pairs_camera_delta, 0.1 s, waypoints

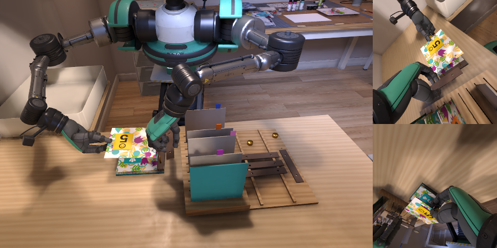R -246 58 707, 100 2 7, -6 77 63, 0, tips 15 41 123, 23 53 125, 6 53 125, -10 42 56, -22 42 51. L -49 61 649, 27 74 62, 96 -23 -14, 18, tips 14 -31 124, 23 -64 125, 6 -63 125, -11 -43 56, -22 -42 51. Base. Camera 570, -3 -77 -64

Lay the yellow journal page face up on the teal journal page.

R: position x=+20 y=+6 z=+5 rotation rx=-2.6 ry=+1.3 rz=+0.1 thumb thumb_x=+0 thumb_y=+14 thumb_z=-5 index index_x=-1 index_y=-7 index_z=-2 middle middle_x=-1 middle_y=-7 middle_z=-3 ring ring_x=-1 ring_y=+1 ring_z=+0 little little_x=+1 little_y=-2 little_z=+2 | L: position x=+0 y=+0 z=+0 grip=-14 thumb thumb_x=+1 thumb_y=-12 thumb_z=-3 index index_x=-1 index_y=+5 index_z=-1 middle middle_x=+0 middle_y=+7 middle_z=-3 ring ring_x=+1 ring_y=+1 ring_z=+1 little little_x=+1 little_y=+1 little_z=+1 | base forward=+0 left=+0 turn_left=+0.0
